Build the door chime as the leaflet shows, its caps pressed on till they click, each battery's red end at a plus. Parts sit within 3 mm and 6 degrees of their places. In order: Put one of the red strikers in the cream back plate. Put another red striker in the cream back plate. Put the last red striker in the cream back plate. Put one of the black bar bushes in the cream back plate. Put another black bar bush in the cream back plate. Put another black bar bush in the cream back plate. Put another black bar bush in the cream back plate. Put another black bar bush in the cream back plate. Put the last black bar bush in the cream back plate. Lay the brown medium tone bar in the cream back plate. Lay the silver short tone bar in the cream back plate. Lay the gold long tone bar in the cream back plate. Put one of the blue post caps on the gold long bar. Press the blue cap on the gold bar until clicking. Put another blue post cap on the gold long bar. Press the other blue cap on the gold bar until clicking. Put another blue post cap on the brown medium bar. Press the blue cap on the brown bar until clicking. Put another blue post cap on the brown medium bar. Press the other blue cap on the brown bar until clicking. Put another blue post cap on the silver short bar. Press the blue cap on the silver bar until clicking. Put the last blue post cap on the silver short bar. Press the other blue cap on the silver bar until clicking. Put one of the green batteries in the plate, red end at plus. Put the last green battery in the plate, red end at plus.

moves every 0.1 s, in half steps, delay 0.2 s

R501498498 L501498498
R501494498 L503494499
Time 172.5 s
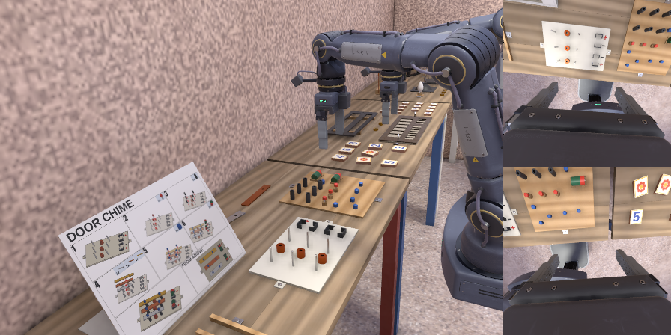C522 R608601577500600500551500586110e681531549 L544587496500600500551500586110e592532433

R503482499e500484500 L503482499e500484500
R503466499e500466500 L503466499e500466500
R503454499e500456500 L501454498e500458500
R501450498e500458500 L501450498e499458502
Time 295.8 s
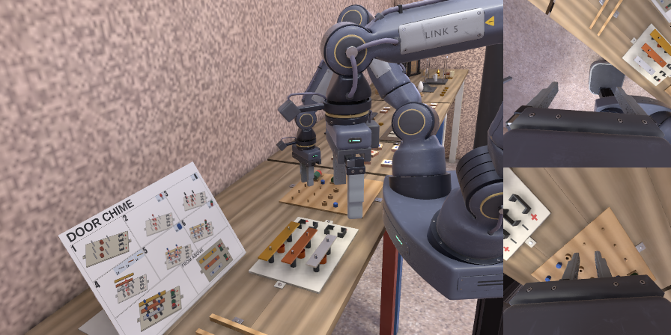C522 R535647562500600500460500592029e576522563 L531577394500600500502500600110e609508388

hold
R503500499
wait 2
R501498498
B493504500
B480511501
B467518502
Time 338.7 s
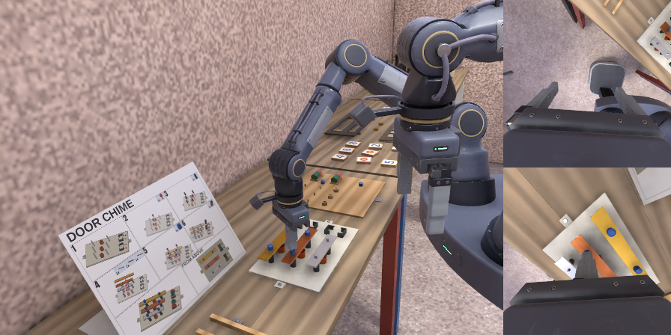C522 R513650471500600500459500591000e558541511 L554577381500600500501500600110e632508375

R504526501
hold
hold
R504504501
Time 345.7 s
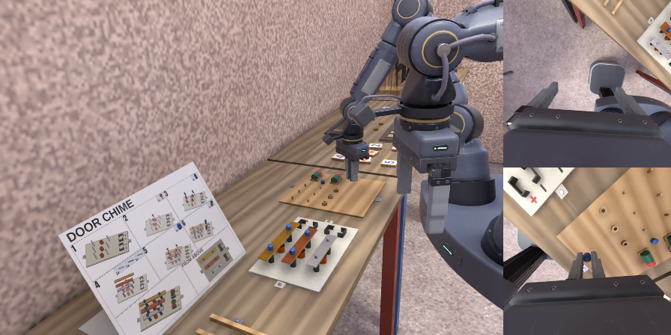C522 R569641547500600500459500591014e610516548 L554577381500600500501500600110e632508375

R455498401
R454498398
R454500398
R455500401
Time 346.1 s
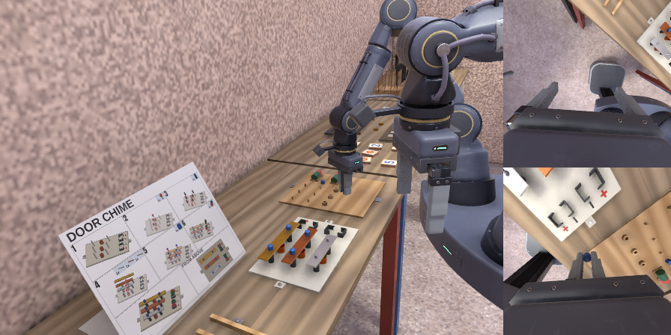C522 R558641525500600500459500591014e598518543 L554577381500600500501500600110e632508375

R455498401
R453500400
R454508403
R458514409
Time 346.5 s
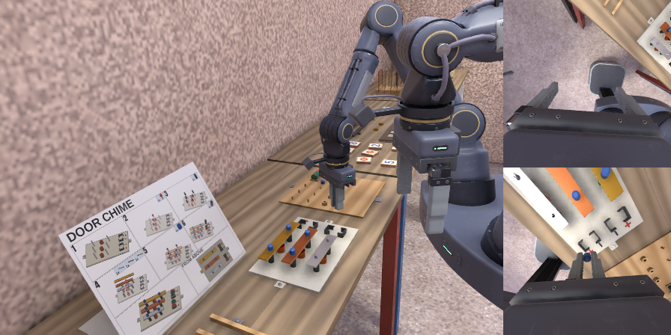C522 R548641502500600500459500591014e584521534 L554577381500600500501500600110e632508375

R471524435
R485528466
R494518487
R501506498
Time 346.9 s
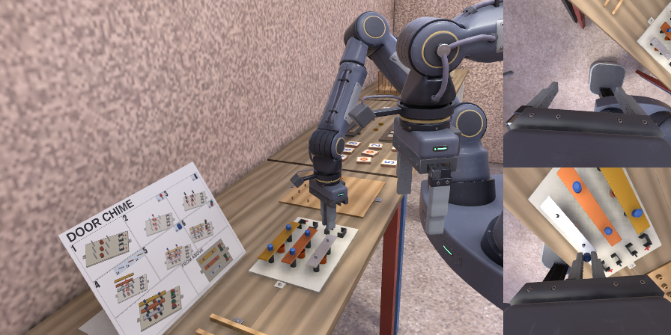C522 R539645483500600500459500591014e572527522 L554577380500600500501500600110e632508375

hold
hold
hold
hold
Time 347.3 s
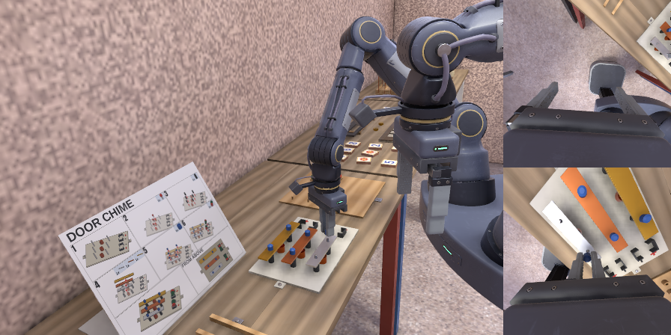C522 R538648482500600500459500591014e570529521 L554577381500600500501500600110e632508375

R503498503
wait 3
R501508503
R499518502
R500520500e485516501
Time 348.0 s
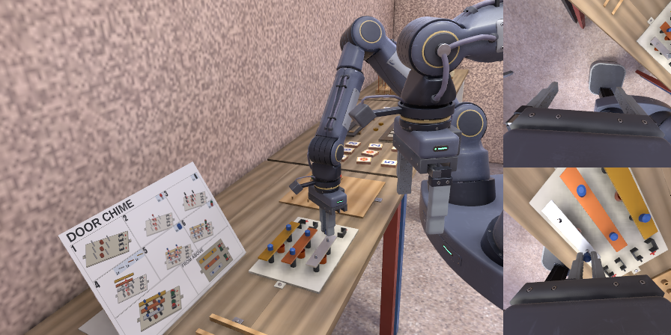C522 R538647482500600500459500591014e570529521 L554577381500600500501500600110e632508375

R502516501
R502514501
R502512501
hold
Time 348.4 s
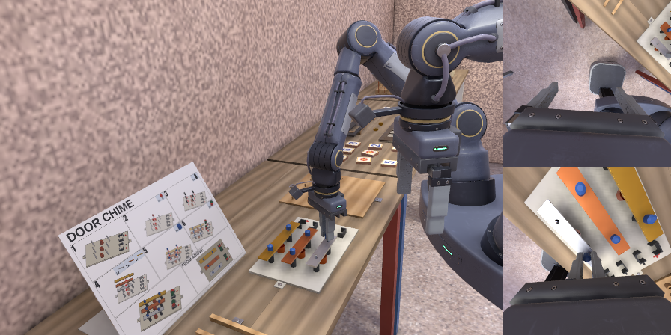C522 R538651482500600500459500591014e567531521 L554577381500600500501500600110e632508375

hold
hold
R502500501500500500510
R502500501500500500507
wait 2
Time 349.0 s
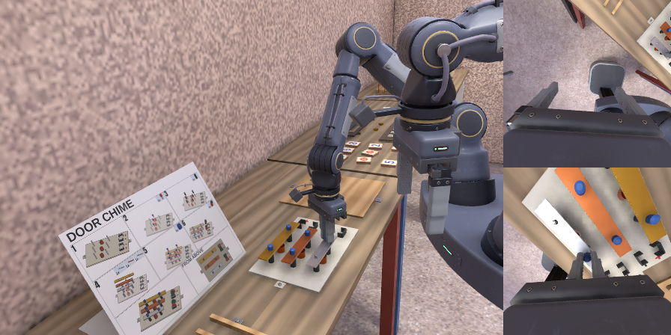C522 R538653482500600500459500591014e566532520 L554577381500600500501500600110e632508375

R502498501
R502488501
R502478501
R504480501
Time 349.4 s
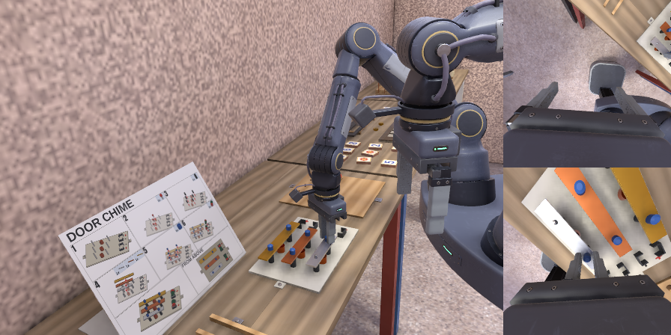C522 R538653482500600500459500591021e566532520 L554577381500600500501500600110e632508375

R502486501
hold
R502498501
hold
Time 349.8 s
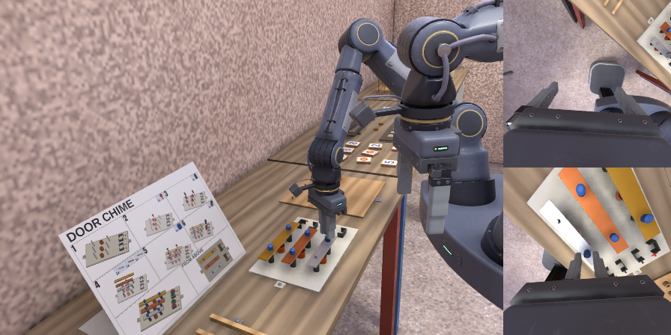C522 R538649482500600500459500591021e568530521 L554577381500600500501500600110e632508375

R502500501500500500479
hold
R502498501
hold
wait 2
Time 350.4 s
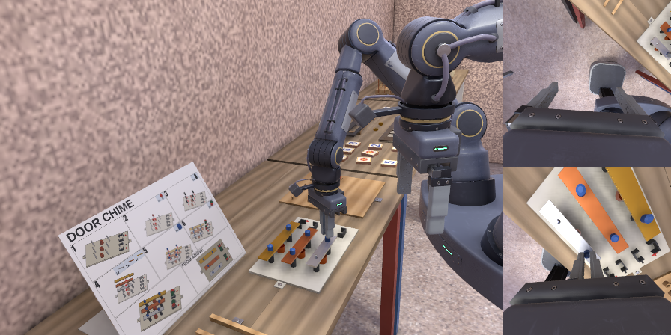C522 R538649482500600500459500591000e569530521 L554577381500600500501500600110e632508375

R502502501
R502508501
R502512501
R502514501
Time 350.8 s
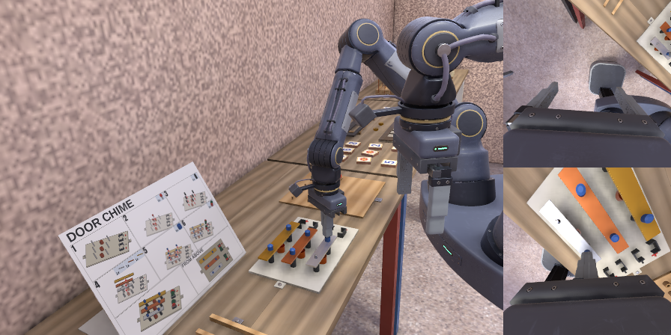C522 R538650482500600500459500591000e568530521 L554577381500600500501500600110e632508375

R502520501
R501524503
R501526503
hold
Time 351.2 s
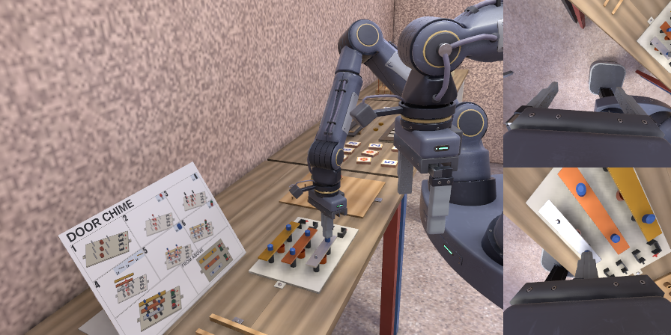C522 R538650482500600500459500591000e568530520 L554577381500600500501500600110e631508375

hold
R501504503
R502482505
R505462521
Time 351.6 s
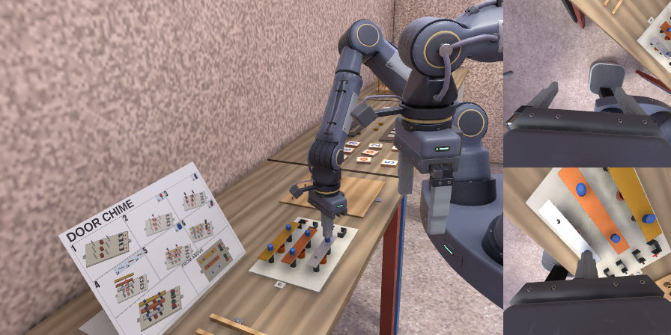C522 R538650482500600500459500591000e568531520 L554577381500600500501500600110e631508375

R510454540499502502529
R514466570499506502500
R514478596500512500500
R516490609500514500500
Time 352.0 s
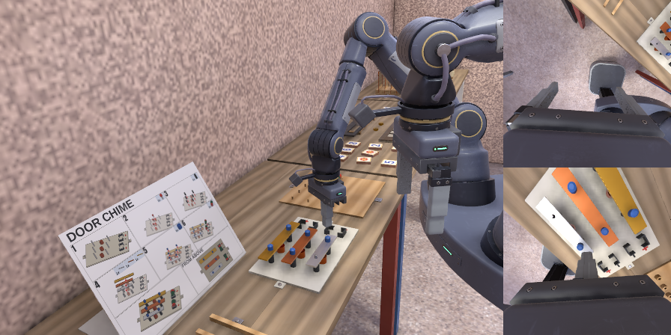C522 R539643488500600500460500592000e573527525 L554577381500600500501500600110e632508375

R516498609500514500500
R516500609500516500500
R518500610501516498500
R518498608501516498500
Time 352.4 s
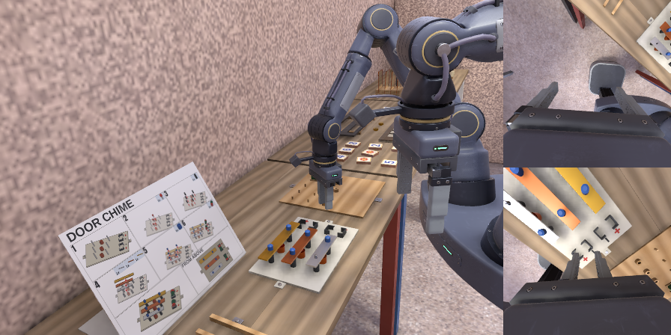C522 R542641515500600499472501596029e586522539 L554577381500600500501500600110e632508375

R516498607502516501500
R516500607502516501500e535504537
R516500609500516500500
R516498607500514500500
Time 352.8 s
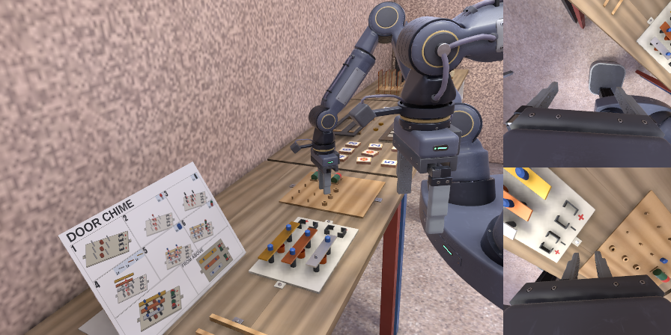C522 R545641536500600500483500598029e592522545 L554577381500600500501500600110e632508375

R516498607502516501500
R516500607502516501500
R516500607500514500500
R518502610500516500500
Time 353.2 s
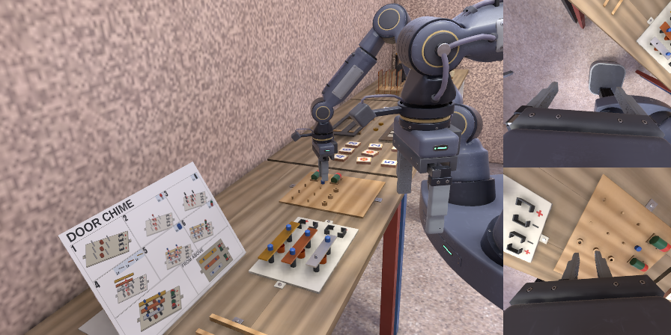C522 R549641563500600500496500600029e600524554 L554577381500600500501500600110e632508375

R516506607502516501500
R515522600502514501500
R515538589500510500500
R512546558500506500500
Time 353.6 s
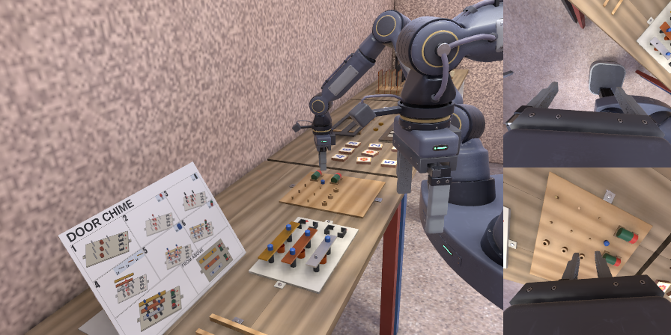C522 R552643584500600500506500600029e602527559 L554577381500600500501500600110e632508375

R505542526
R502524505
R503506499
hold
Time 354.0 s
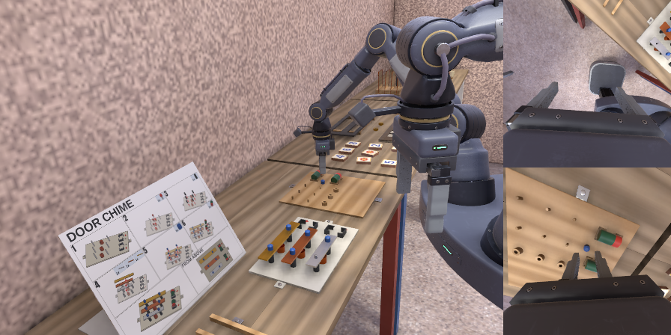C522 R553652595500600499510501600029e599536566 L554577381500600500501500600110e632508375

R501498498
R501500498
R501508496
R501520496
R501534496
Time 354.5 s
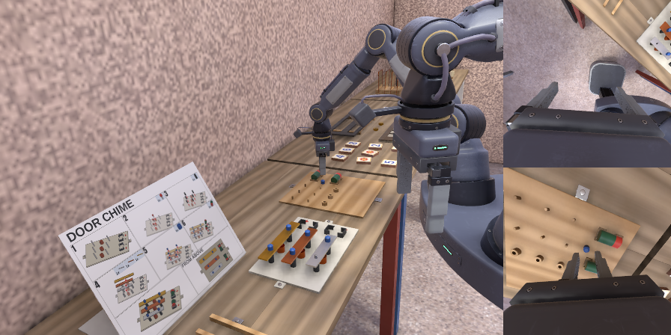C522 R553653595500600500510500600029e598537567 L554577381500600500501500600110e632508375

R501540498
R501534498
R501524498
R503512499
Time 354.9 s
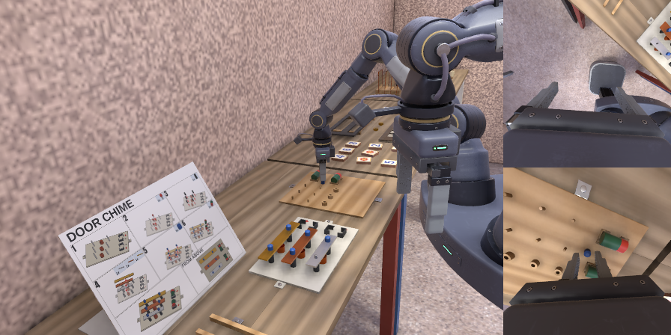C522 R553660594500600500510500600029e596541568 L554577381500600500501500600110e632508375

hold
hold
R501498498500500500471
hold
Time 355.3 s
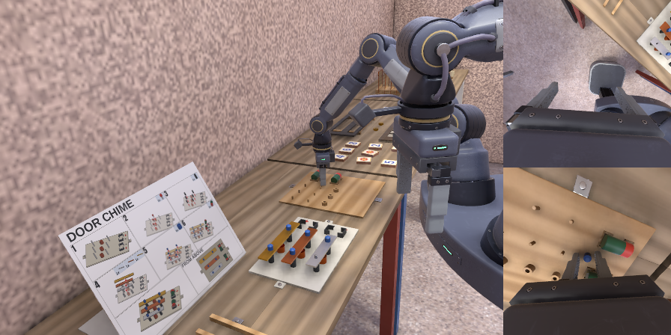C522 R553663594500600500510500600029e595543569 L554577381500600500501500600110e632508375

hold
hold
hold
hold
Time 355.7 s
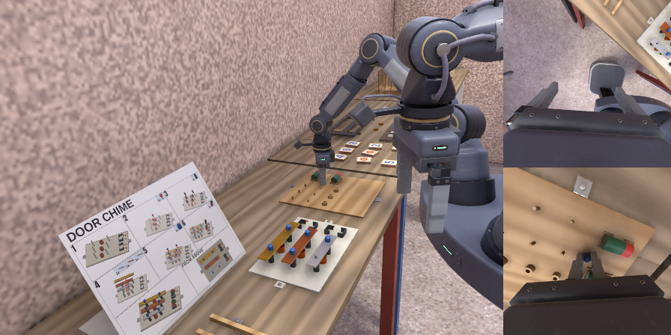C522 R553663594500600500510500600014e595543569 L554577381500600500501500600110e632508375

R502494501
R502476501
R501452498
R501428496e528460483
R500416494
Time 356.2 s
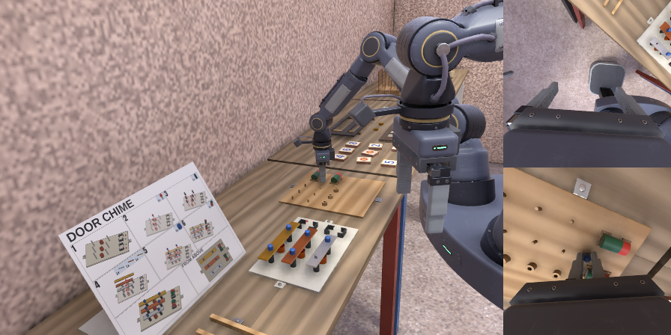C522 R553660594500600500510500600014e596542569 L554577381500600500501500600110e632508375

R496428471
R489448440
R485472413
R483486399
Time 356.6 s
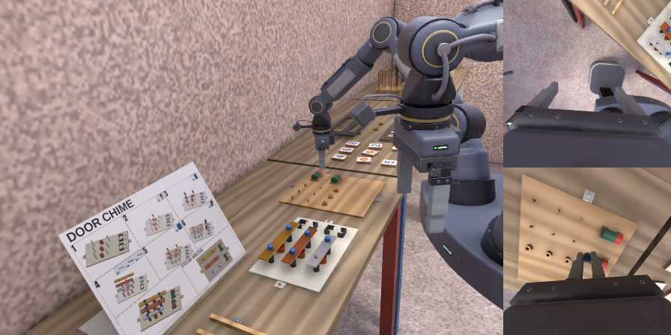C522 R551643587500600500510500600014e601530561 L554577381500600500501500600110e632508375

R480494391
R480496391
R482498392
R481498390
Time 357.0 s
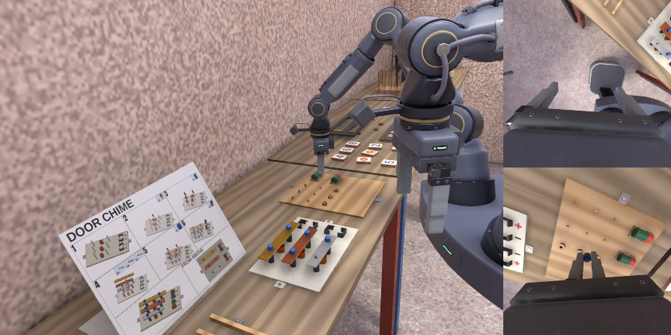C522 R548641568500600500510500600014e599525555 L554577381500600500501500600110e631508375

R480498391
R479500389
R479500393e467500470
R480500391e465502467
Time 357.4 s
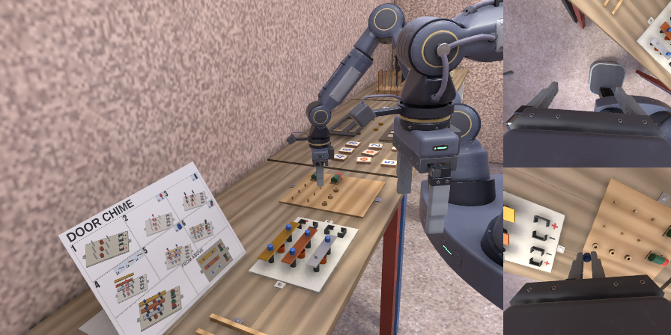C522 R542641541500600500510500600014e592522546 L554577381500600500501500600110e632508375

R480498391e461502461
R480498391e459504456
R480498391e459506452
R481498394e459508450
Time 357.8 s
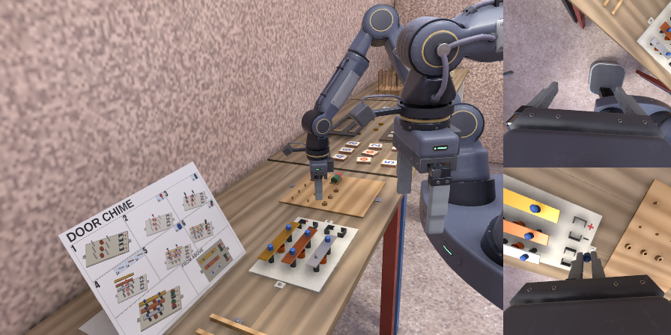C522 R538641520500600500510500600014e586523540 L554577381500600500501500600110e632508375

R479498393e459510445
R480500391e458514441
R480500391e461516440
R481500394e464518439
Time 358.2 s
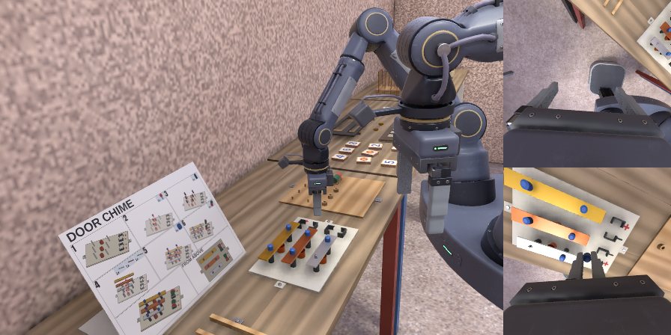C522 R533641496500600500510500600014e577524528 L554577381500600500501500600110e632508375

R480506398e463522434
R482514403e465528435
R488524431e470528450
R495528464e478524468
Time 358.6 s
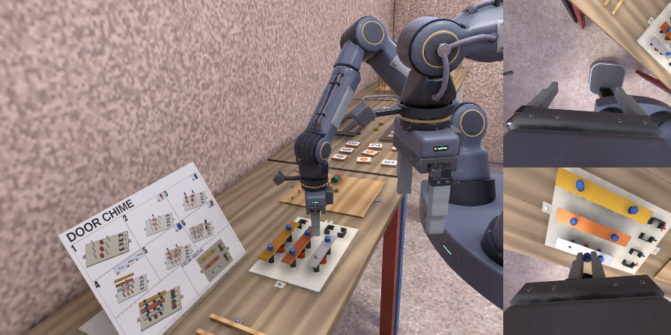C522 R528643472500600500510500600014e569528514 L554577381500600500501500600110e632508375

R499518487e488514487
R501506498e495506496
Re497502501
hold
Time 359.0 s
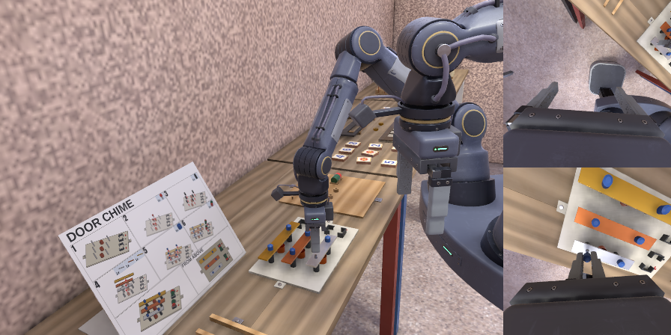C522 R527647464500600500510500600014e564533506 L554577380500600500501500600110e632508375

hold
R502508501
R502516501
R501518503
R501514503
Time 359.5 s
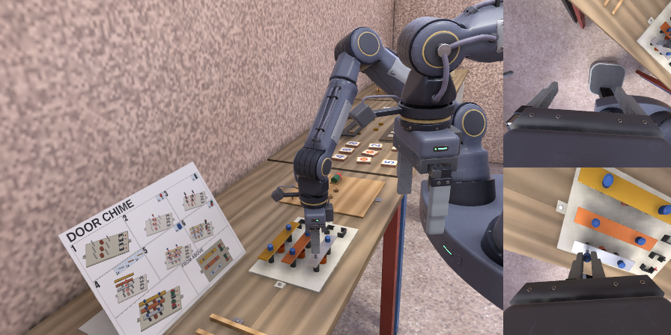C522 R527649464500600500510500600014e563534505 L554577380500600500501500600110e632508375

R502514501
R502512501
R502506501
hold
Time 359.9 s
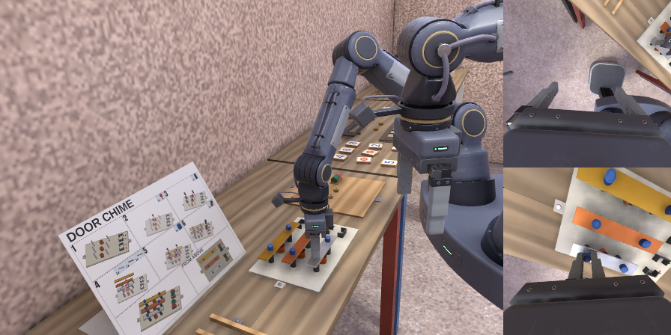C522 R527653464500600500510500600014e561536504 L554577380500600500501500600110e632508375

hold
R502498501500500500510
R502498501500500500507
hold
hold
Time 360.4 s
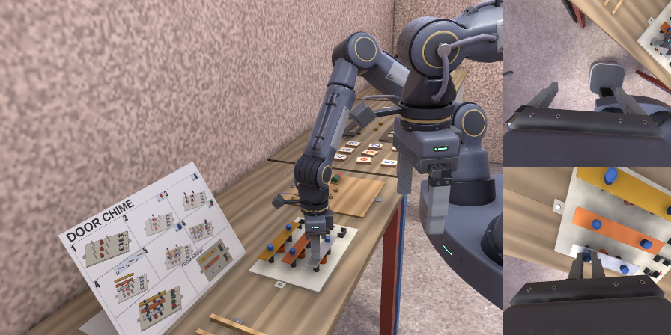C522 R527653464500600500510500600014e561536504 L554577380500600500501500600110e632508375

R502494501
R502482501
R502478501
R504482501
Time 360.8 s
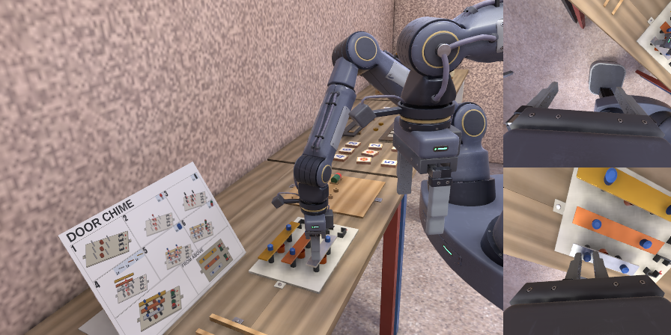C522 R527651464500600500510500600021e562535505 L554577380500600500501500600110e632508375

R504490501
hold
hold
R501500503500500500479
